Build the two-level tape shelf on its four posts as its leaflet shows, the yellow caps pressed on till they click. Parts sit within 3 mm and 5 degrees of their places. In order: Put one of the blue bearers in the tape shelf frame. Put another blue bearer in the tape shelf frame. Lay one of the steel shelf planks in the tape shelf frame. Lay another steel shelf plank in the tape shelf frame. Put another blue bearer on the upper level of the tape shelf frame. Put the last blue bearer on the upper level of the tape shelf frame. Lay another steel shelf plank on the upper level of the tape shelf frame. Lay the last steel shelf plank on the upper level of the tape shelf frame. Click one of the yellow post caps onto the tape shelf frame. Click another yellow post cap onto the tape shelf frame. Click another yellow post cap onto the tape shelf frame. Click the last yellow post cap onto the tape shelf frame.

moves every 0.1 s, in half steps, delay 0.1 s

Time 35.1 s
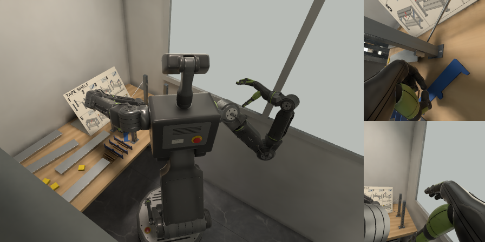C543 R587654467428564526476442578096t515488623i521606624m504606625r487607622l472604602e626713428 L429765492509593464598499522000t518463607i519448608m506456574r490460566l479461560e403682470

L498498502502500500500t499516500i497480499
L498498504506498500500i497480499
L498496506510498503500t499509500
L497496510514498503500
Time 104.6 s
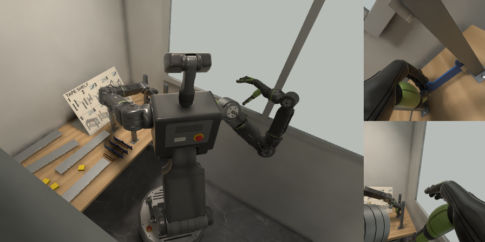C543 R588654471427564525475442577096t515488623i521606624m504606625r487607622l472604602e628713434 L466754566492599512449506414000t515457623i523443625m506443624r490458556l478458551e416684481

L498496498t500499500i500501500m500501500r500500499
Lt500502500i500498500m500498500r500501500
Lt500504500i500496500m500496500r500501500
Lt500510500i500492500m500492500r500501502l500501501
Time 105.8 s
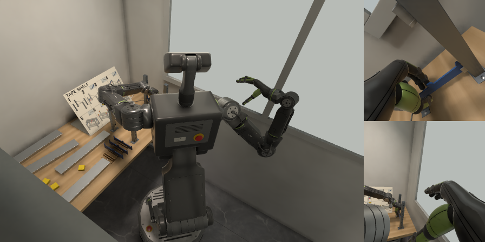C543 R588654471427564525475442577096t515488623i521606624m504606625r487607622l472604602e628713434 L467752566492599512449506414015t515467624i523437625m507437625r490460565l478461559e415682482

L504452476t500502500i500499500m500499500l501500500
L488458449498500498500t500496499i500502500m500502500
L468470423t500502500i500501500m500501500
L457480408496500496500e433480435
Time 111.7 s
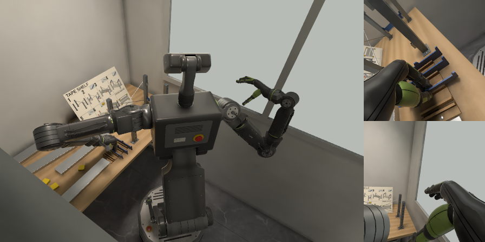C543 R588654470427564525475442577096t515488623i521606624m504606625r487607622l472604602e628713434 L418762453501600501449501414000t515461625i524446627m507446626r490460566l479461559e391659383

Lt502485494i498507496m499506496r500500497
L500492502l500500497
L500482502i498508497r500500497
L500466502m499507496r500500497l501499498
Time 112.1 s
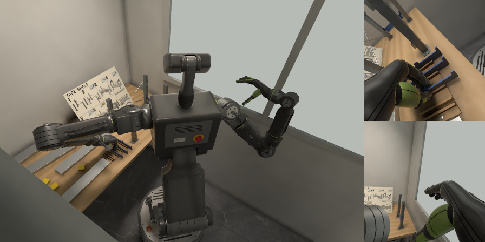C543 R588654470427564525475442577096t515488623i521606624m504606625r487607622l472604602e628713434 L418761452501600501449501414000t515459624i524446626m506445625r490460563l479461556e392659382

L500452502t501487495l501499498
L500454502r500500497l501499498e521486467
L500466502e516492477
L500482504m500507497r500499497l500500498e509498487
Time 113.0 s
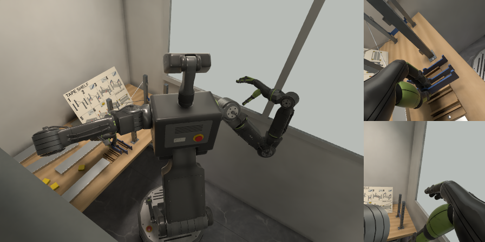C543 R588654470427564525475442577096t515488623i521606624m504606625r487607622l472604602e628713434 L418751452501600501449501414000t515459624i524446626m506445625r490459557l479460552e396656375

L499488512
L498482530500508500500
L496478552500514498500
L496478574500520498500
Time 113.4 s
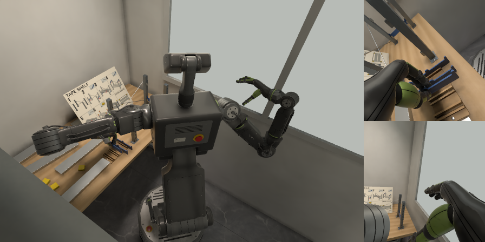C543 R588654470427564525475441577096t515488623i521606624m504606625r487607622l472604602e628713434 L418749455500600501446501416000t515459624i524446626m506445625r490458556l478459551e395656377

L499480586502524500500
L501486586502524500500
L504492575502520500500
L506498553502512500500
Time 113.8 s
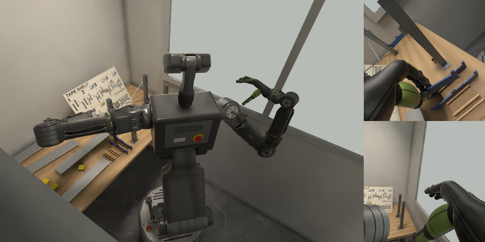C543 R588654471427564525475442577096t515488623i521606624m504606625r487607622l472604602e628713434 L418745472501600501433502426000t515459624i524446626m506445625r490458556l478459551e387661391

L510506529
L507506515
hold
L500498500
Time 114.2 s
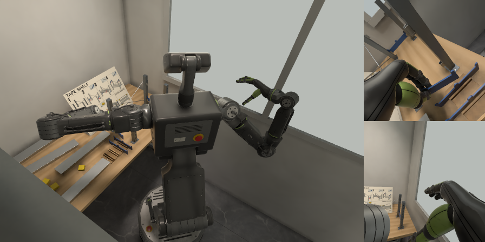C543 R588654471427564525475442577096t515488623i521606624m504606625r487607622l472604602e628713434 L420746480501600502429502430000t515459624i524446626m506445625r490458556l478459551e384663400

hold
hold
hold
L507500513
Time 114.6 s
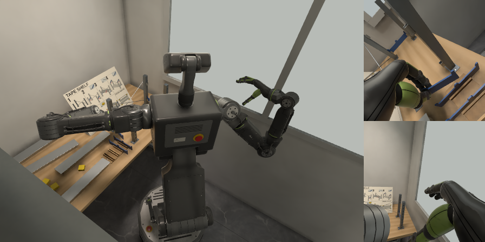C543 R588654470427564525475442577096t515488623i521606624m504606625r487607622l472604602e628713434 L420746480501600502429502430000t515459624i524446626m506445625r490458556l478459551e385663400

L514502525
L521502540500500498500
L525502546
L523502540500498500500
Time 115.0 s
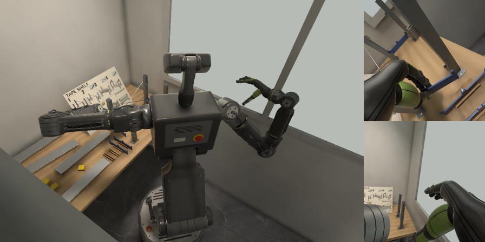C543 R588654470427564525475442577096t515488623i521606624m504606625r487607622l472604602e628713434 L423746486502600502429503430000t515459624i524446626m506445625r490458556l478459551e383665405

L518502529
L509500515
L502498504
hold
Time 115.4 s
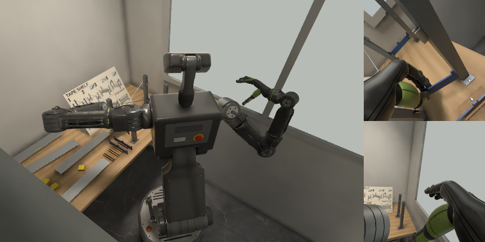C543 R588654471427564525475442577096t515488623i521606624m504606625r487607622l472604602e628713434 L426747492502600502430503429000t515459624i524446626m506445625r490458556l478459551e382667412

hold
L500498502500498500500
L502498502500494500500
L502500502502490500500
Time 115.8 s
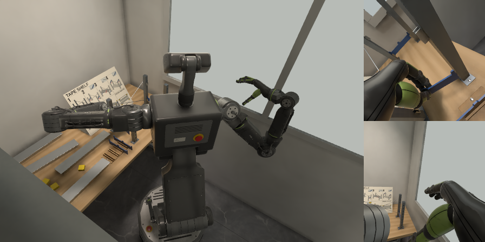C543 R588654471427564525475442577096t515488623i521606624m504606625r487607622l472604602e628713434 L426747492502600502431503428000t515459624i524446626m506445625r490458556l478459551e382666412

L500500500502486498500
L502498500500482498500
L502498502500478500500
L502498502500480500500
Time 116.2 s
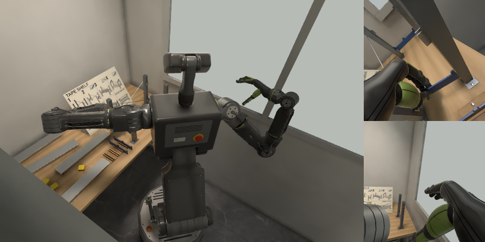C543 R588654471427564525475442577096t515488623i521606624m504606625r487607622l472604602e628713434 L426747492502600503442504419000t515459624i524446626m506445625r490458556l478459551e383666411

L502500502500482500500
L502500502500488500500
L502498502500494500500
L500498502502496500500
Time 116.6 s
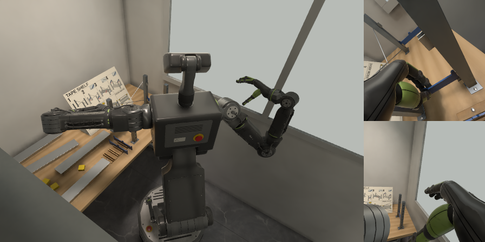C543 R588654471427564525475442577096t515488623i521606624m504606625r487607622l472604602e628713434 L427747492502600504450504414000t515459624i524446626m506445625r490458556l478459551e383666410

hold
hold
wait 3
L500502500498500500500
L500508498
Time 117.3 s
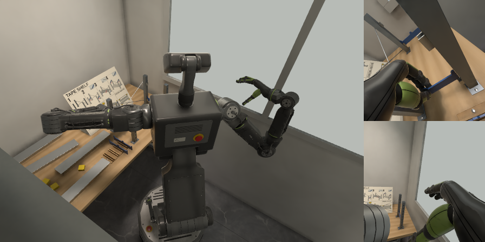C543 R588654471427564525475442577096t515488623i521606624m504606625r487607622l472604602e628713434 L427747492502600504450505413000t515459624i524446626m506445625r490458556l478459551e383666410

L500510498498500500500
L500510500
L500510502
L500510502
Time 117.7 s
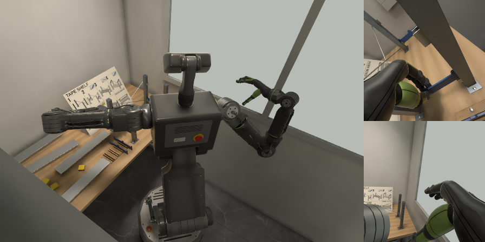C543 R588654471427564525475442577096t515488623i521606624m504606625r487607622l472604602e628713434 L427750492502600503450504413000t515459624i524446626m506445625r490458556l478459551e383667411

L500510500
L500510500
L500510500
L500510500
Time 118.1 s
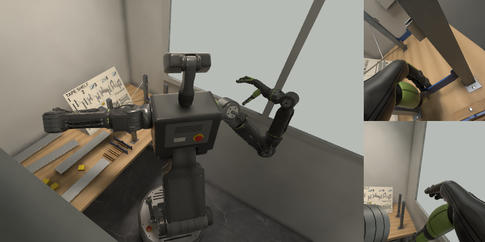C543 R588654471427564525475442577096t515488623i521606624m504606625r487607622l472604602e628713434 L427753492502600503450504413000t515459624i524446626m506445625r490458556l478459551e383668412

L500510502t502488496m499508496r500499499
hold
L500502500
hold
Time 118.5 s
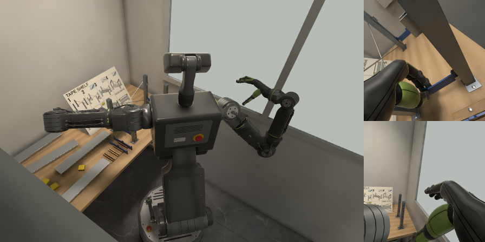C543 R588654471427564525475442577096t515488623i521606624m504606625r487607622l472604602e628713434 L427754492502600503450504413000t515459624i524446625m506446625r490457556l478459551e382668413

hold
L500500500t502491497i499505498m500505497
L500498500t500497499i500502499m500502499
Lt500501500i500499500m500499500
Lt500504500i500497500m500497500
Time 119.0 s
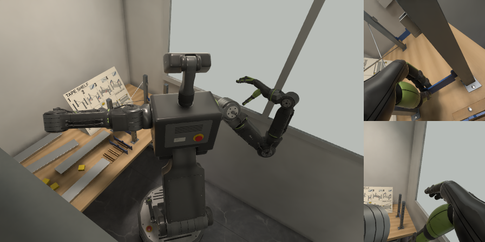C543 R588654471427564525475442577096t515488623i521606624m504606625r487607622l472604602e628713434 L427754492502600503450504413000t515460624i524446625m506445625r490457556l478459551e382668413

Lt500505500i500494500m500495500r500500501
Lt500508500i500492500m500492500r500503503l501502503
Li500494500m500495500r500502506l500502505
Li500497500r500501504l500501504
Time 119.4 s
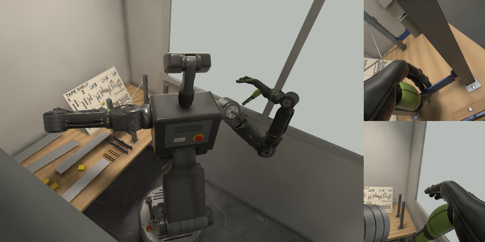C543 R588654471427564525475442577096t515488623i521606624m504606625r487607622l472604602e628713434 L427754492502600503450504413010t515465624i524440625m506440625r490458557l478459551e382668413

L500496502t500505500i500496500m500496500r500500506l500500502
L500486502t501516500i500484500m500484500l500500502
L498474500t501526500i500474500m500476500r500500504
L494460494498496500500m500478500r500500502
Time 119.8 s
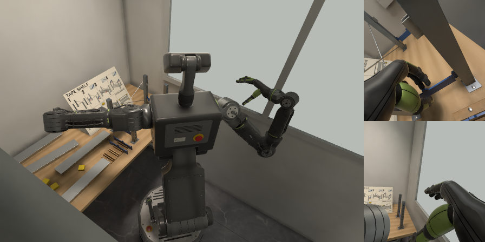C543 R588654471427564525475442577096t515488623i521606624m504606625r487607622l472604602e628713434 L427752492502600503450504413026t515473624i524433626m506433625r490460564l478460556e382668412

L489454483498490500500l501500502
L475464460500480500500r500500501
Re500500502 L460480441500470500500e521480411
L450490440498464498500l500500501
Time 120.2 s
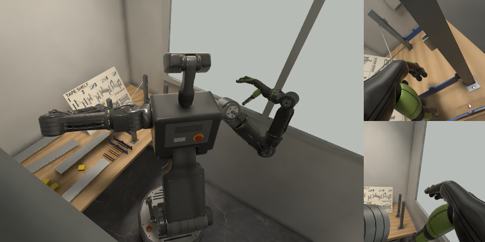C543 R588654471427564525475442577096t515488623i521606624m504606625r487607622l472604602e628713434 L424744487501600503458503409069t515495624i524411625m506411625r490460566l479461558e384664403

L445492456498464498500
L440494471498464500500
L439494487498464500500
L434494499498462500500
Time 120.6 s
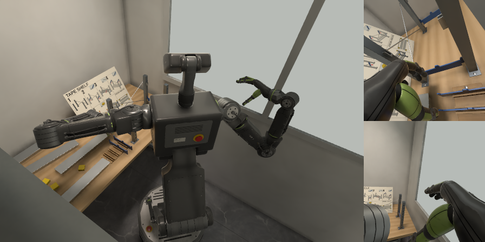C543 R588654470427564525475441577096t515488623i521606624m504606625r487607622l472604602e628713434 L412742477502600503484503401070t515495624i524411625m506411625r490460566l478461559e389661387

L433492505498462502500
L433492507498464502500
L435492507498464500500e502512494
L439494507500462500500
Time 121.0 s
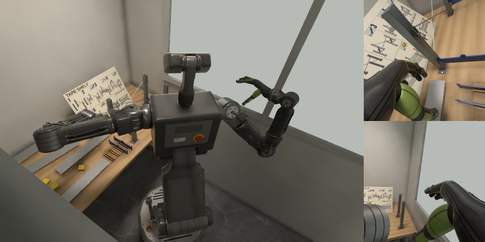C543 R588654470427564525475442577096t515488623i521606624m504606625r487607622l472604602e628713434 L395740477501600502516501401070t515495624i524411625m506411625r490460566l478461559e391662383

L449494506500464502500
L458496503498464502500
L464500501498464502500
L471506492498464500500
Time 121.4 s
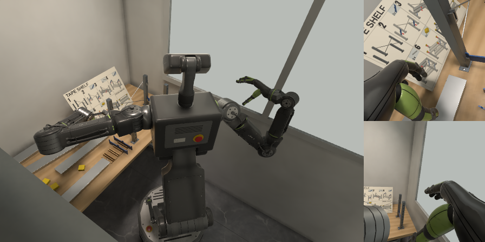C543 R588654470427564525475442577096t515488623i521606624m504606625r487607622l472604602e629713434 L384740477501600501543501410070t515495624i524411625m506411625r490460566l478461559e391664384

L477510480498462500500
L482518467498462500500
Re498500500 L484528453500464500500e514510477
L483538435500464502500e520512469
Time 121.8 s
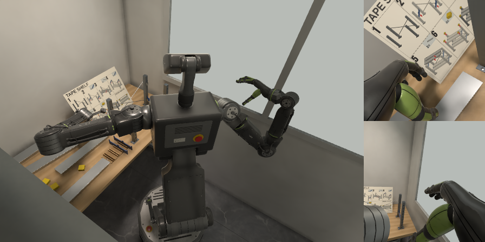C543 R588654470427564525475442577096t515488623i521606624m504606625r487607622l472604602e629713434 L380742473501600501564500423070t515495624i524411625m506411625r490460566l478461559e391664383

L485546427498464500500e521508467
L489552431498468500500e511498483
L490554445498476500500e498488502
L494546469498486500500e487484519
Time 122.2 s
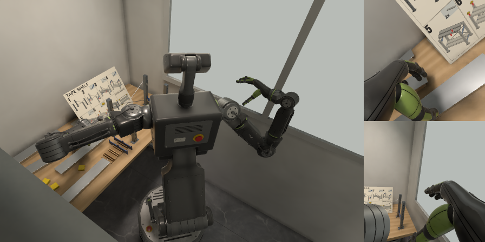C543 R588654470427564525475441577096t515488623i521606624m504606625r487607622l472604602e628713434 L376752457500600500582500443070t515495624i524411625m506411625r490460566l478461559e395666377

L499532492e484492527
L500516502e491498517
Le496498506
hold
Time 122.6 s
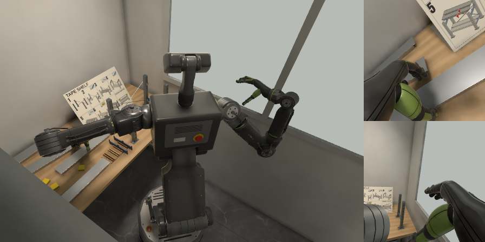C543 R588654471427564525475442577096t515488623i521606624m504606625r487607622l472604602e628713434 L375760453500600500586499449070t515495624i524411625m506411625r490460566l478461559e392664381

hold
L502500502
L502504502
L502508502502498500500
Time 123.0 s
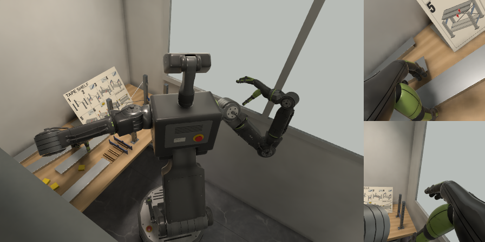C543 R588654470427564525475441577096t515488623i521606624m504606625r487607622l472604602e628713434 L376760453500600500586499449070t515495624i524411625m506411625r490460566l478461559e392664381

L502510502e491494513
L502510502
L502510500
L502510502e491498513
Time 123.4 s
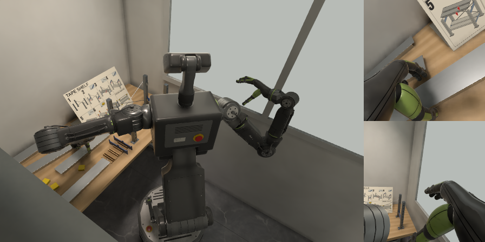C543 R588654470427564525475442577096t515488623i521606624m504606625r487607622l472604602e628713434 L376762453500600501586500449070t515495624i524411625m506411625r490460566l478461559e391663384

L500510502e491496517
L500510500e493496516
L500508502e493500514
L500508502e493500514
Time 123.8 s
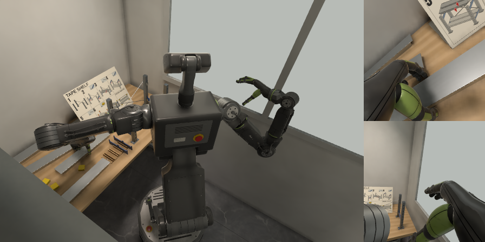C543 R588654470427564525475441577096t515488623i521606624m504606625r487607622l472604602e628713434 L376765453500600501586500449070t515495624i524411625m506411625r490460566l478461559e389662387

L500506502e495500510
hold
hold
Lt500497500i500502500m500502500
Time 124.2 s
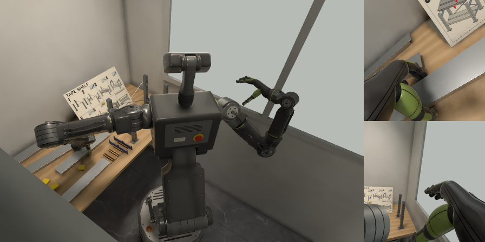C543 R588654470427564525475442577096t515488623i521606624m504606625r487607622l472604602e628713434 L376766453500600501586500449070t515495624i524411625m506411625r490460566l478461559e388662389

Lt500487500i500512500m500512500
hold
Lt500497500i500501500m500501500
Lt500486499i499504500m500504499r500500498l501500499
Lt502469494i498512499m500512497r500500497l501500497
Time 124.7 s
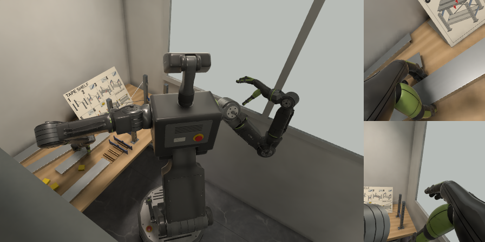C543 R588654470427564525475442577096t515488623i521606624m504606625r487607622l472604602e628713434 L376766453500600501586500449055t515489624i524418626m506418626r490460566l478461559e388662389

Lt503458488i498520497m500520495
L500494502t503461488i498521496m500520494r500500497
L500486502t504459486i498525495m499524493r500500497l500500498
Re500500498 L502472502l501499498e505484488
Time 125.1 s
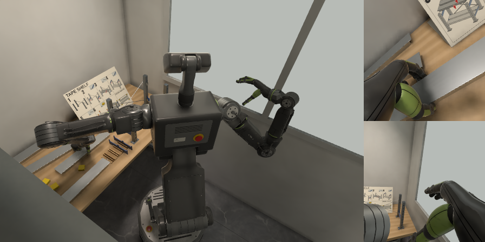C543 R588654470427564525475442577096t515488623i521606624m504606625r487607622l472604602e628713434 L376766453500600501586500449052t515484624i524418626m506418625r490460563l479461556e389662388

L502460504t504460487i498523496m499523494r500500497l501499498
L500462502t503463489i499521496m500520494l500499498
L502470502t502467491i499518497m500517496r500499497l500500498
L502484502t501471493i499516498m500515497l500500498
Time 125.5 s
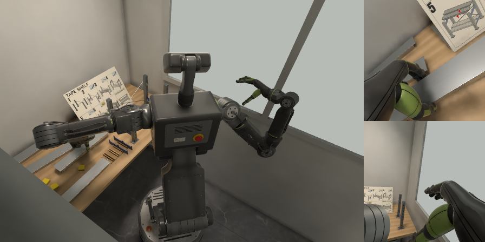C543 R588654470427564525475441577096t515488623i521606624m504606625r487607622l472604602e628713434 L376758453500600501586500449052t516485624i524419625m506419625r490460560l479459553e391658384

Lt501475494i499514498m500513497r500499498l500499498
Lt501477496i499513499r500499498
Lt501478496
L500496502t501474495i499514498m500514497r499499499
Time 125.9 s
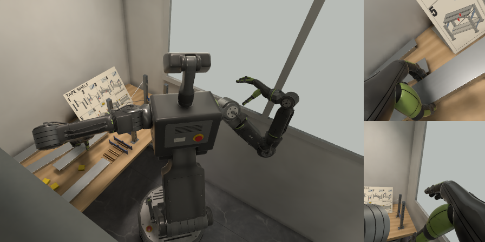C543 R588654470427564525475442577096t515488623i521606624m504606625r487607622l472604602e628713434 L376757453500600501586500449052t515486624i524419625m506418625r490459557l478459551e391658383

L498490506t502470494i499515498m500515497r499499499
L495480512t503465491i499517497m499517496
L484462527t503461489i498519497m499518495r500499499
L473446544t503462489
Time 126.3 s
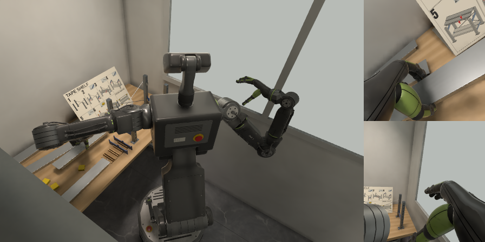C543 R588654470427564525475442577096t515488623i521606624m504606625r487607622l472604602e628713434 L375756454500600501586500449052t515486624i524419625m506419625r490458556l478458551e391658383

L464434557498500502500i498518497
L461426567t503464490i499518497
L465422570t503466491i499517497m500517496
L470420572t502468492i499516497m500516496
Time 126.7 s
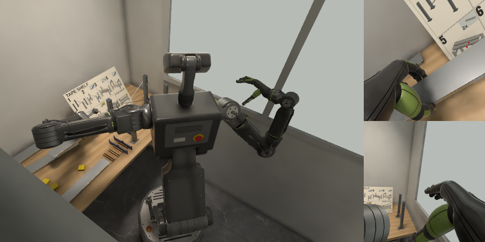C543 R588654470427564525475442577096t515488623i521606624m504606625r487607622l472604602e628713434 L367740467500600500586500449052t515486624i524419625m506419625r490457556l478458551e389658387

L485420571t502470494i499515498m500515497
L502418574t502472494i499514498m500514497
L520420574t502473494i499513498m499513497
L535424571t502474495
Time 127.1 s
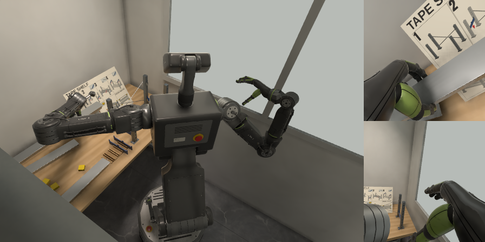C543 R588654470427564525475442577096t515488623i521606624m504606625r487607622l472604602e628713434 L365725481501600500586500449052t515486624i524419625m506419625r490457556l478458551e387659393

L547428568t502473495
L557432565500500502500t502470493i499516498m500515496
L566436561t503468492m500516496
L572438560t503467492i499516498
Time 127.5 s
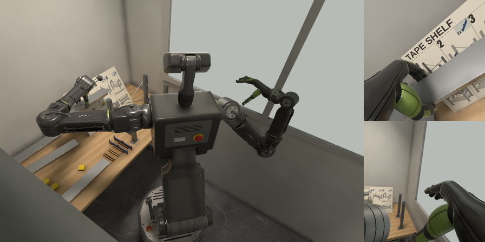C543 R588654471427564525475442577096t515488623i521606624m504606625r487607622l472604602e628713434 L375709495500600500586500449052t515486624i524419625m506419625r490457556l478458551e383662407

Re500502500 L576442554t503465491i498517497m499517495e496494582
L582444552
L585450545t503466491
L591458539
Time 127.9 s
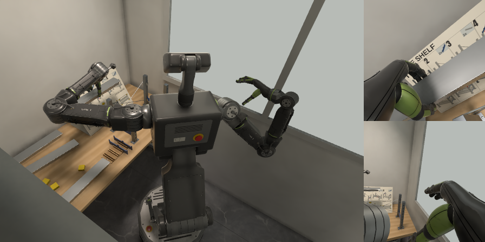C543 R588654471427564525475442577096t515488623i521606624m504606625r487607622l472604602e628713434 L391696508500600500586500449052t515486624i523419625m505419625r490457556l478458551e382661426

L598468527502500500500m500516496
L605482514t502467492e520482576
L604504504e523472568
L600524502t501468492i500516498m500515497e527468566
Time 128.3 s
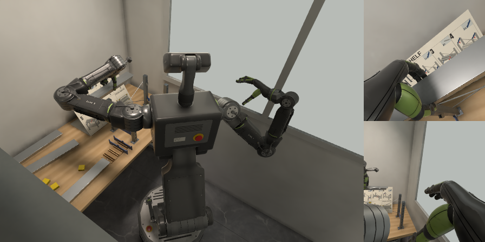C543 R588654471427564525475442577096t515488623i521606624m504606625r487607622l472604602e628713434 L416690514499600501586501449052t516486624i523419625m505419625r490457556l478458551e387657448

L592546505500502498500e531466563
L582564508t501470493i499515498m500514497e534472561
L569576513e536484561
L559582516t502471494e539510563
